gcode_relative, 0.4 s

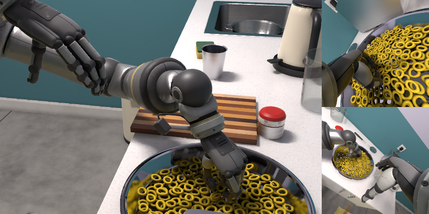R 526 -115 288, 0 0 -100, 100 0 0, 81, tips 13 -10 103, 18 89 104, 3 90 105, -11 90 102, -24 88 86. L 745 -8 21, 0 0 -100, -76 64 0, 9, tips 15 -24 91, 14 -55 92, 6 -36 63, -8 -34 56, -18 -32 50. Camera 747 -549 510, -18 85 -50, 98 20 -1

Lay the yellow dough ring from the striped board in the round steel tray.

T2 G91 G1 X-4.0 Y9.0 Z58.8 A0.0 B0.0 C0.0 S8.3
